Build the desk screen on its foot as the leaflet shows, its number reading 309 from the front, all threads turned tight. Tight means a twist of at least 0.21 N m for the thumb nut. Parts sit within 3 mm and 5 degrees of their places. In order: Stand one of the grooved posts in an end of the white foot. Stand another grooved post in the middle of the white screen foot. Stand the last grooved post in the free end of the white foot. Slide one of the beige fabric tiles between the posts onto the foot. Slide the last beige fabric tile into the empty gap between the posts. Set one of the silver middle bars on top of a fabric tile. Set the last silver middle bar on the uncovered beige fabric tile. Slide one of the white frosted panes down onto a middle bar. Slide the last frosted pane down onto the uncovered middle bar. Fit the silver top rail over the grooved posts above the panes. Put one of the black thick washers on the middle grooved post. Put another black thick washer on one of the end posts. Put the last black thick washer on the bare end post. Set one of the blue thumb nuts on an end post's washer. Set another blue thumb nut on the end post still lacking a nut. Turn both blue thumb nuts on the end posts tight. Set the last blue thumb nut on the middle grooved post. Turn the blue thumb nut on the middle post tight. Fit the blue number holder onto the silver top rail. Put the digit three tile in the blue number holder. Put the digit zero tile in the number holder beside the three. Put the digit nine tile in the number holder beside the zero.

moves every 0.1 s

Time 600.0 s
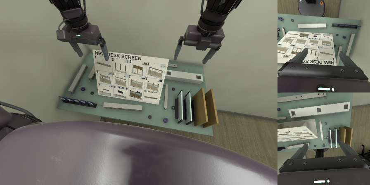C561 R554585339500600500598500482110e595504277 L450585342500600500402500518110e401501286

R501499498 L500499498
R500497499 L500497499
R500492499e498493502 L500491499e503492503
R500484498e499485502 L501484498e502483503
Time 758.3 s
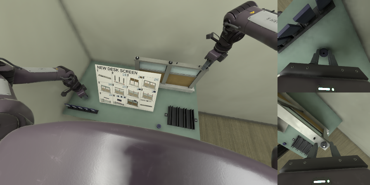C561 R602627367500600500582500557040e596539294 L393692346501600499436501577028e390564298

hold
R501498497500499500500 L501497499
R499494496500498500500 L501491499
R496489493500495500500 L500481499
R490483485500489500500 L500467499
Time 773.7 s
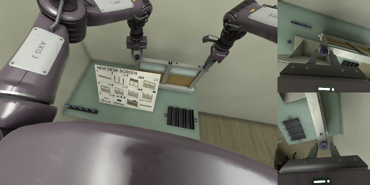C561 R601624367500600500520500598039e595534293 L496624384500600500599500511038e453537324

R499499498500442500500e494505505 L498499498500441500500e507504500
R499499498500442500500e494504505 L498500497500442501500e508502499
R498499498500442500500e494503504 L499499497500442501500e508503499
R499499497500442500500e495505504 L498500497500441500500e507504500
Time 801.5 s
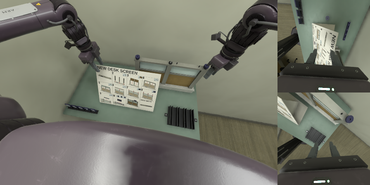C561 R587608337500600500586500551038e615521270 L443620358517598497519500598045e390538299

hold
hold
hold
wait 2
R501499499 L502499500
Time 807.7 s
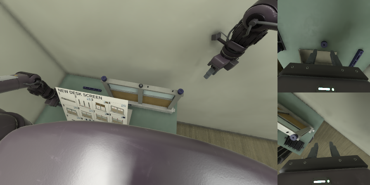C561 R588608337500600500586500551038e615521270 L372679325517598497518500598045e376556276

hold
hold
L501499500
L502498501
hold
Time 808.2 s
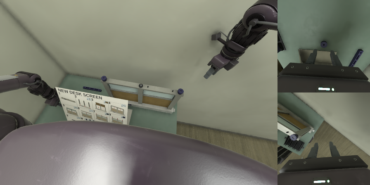C561 R588608337500600500586500551038e615521270 L372679325517598497518500598045e376556276

hold
L501499499
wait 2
L501502498
L501505498500501501500
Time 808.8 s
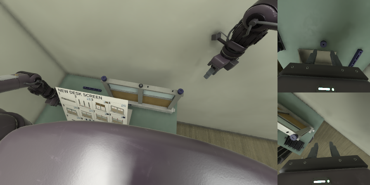C561 R588608337500600500586500551038e615521270 L372680325517598497518500598045e376556277

L500510498
L500516498500502500500
L500520498
L500520498501501500500
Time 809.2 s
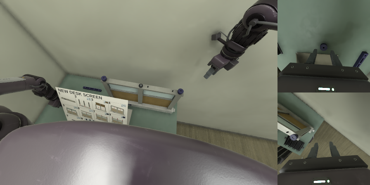C561 R588608337500600500586500551038e615521270 L372687325517598496521501598045e378559281

L501516498
L501511498500500501460
L500506499500500501460
L500503499500500500460
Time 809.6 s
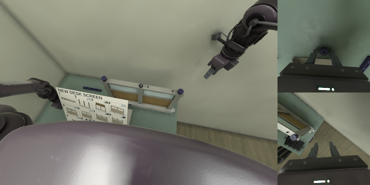C561 R588608337500600500586500551038e615521270 L372692325516599496521500598045e380562284

hold
L501499499500500500460
L501499499500500500470
hold
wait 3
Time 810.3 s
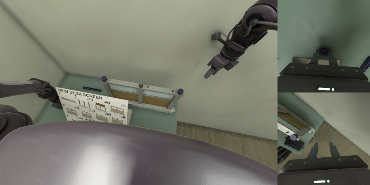C561 R588608337500600500586500551038e615521270 L372693325517598496521500598029e380563284

L501492499
L501484499
L501470499
L501458498
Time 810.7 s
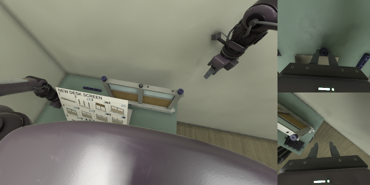C561 R588608337500600500586500551038e615521270 L372686325517599496521500598029e378559280

L501447498
L501441499500500500500
L502440500
L503443503
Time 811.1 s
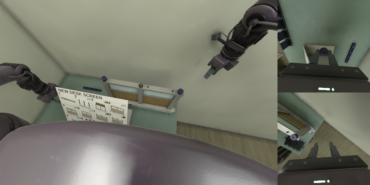C561 R588608337500600500586500551038e615521270 L372662325516599497521499598029e373552266

L507449513499498500500
L511457524499495500500
L517466536499493500500
L521473545500492501500
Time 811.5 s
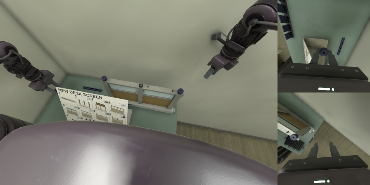C561 R588608337500600500586500551038e615521271 L376643336517599497514500599029e373551268

L525477547500492501500
L528478544500491500500
L534479532500491500500
L541481518501492501500
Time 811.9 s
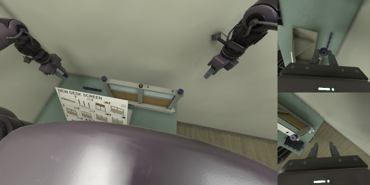C561 R588608337500600500586500551038e615521269 L388634354516599499501501600029e378550282

L549483504501493501500
L555484494500494500500
L558484491500494499500
Re498500503 L558484490500494499500e505495510
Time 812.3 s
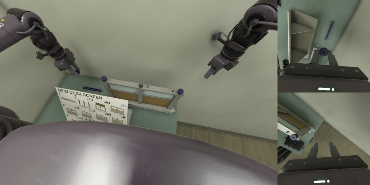C561 R587608337500600500586500551038e615521270 L411626355515599502491500600029e379550284

L558485490500494500500e509492514
L559485490500494500500e511487518
L559485489500494499500e515481521
L558484489500494499500e519476524
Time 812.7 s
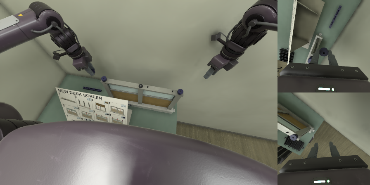C561 R587608337500600500586500551038e615521270 L437620351515599503482499598029e382544290

L557484489500494500500e521474525
L558484489500494500500e527474528
L558486489500494499500e530479528
L558487489500494499500e532485528
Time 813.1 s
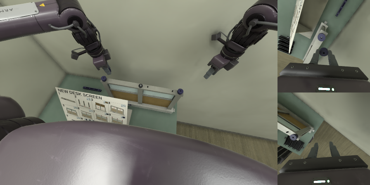C561 R587608337500600500586500551038e614521270 L462614347515599505473499596029e392533301

L557492488500492499500e536489528
L557498485500491499500
L556504483500489499500
L554509482500488499500
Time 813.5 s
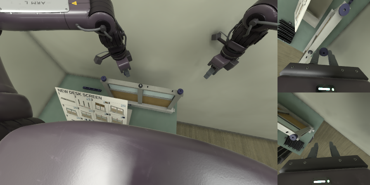C561 R587608337500600500586500551038e614521270 L487613342514599507460500592029e408530313

L548511482500489499500
L541510484501490499500e539502516
L528507489501493499500e529500510
L516504494500496499500
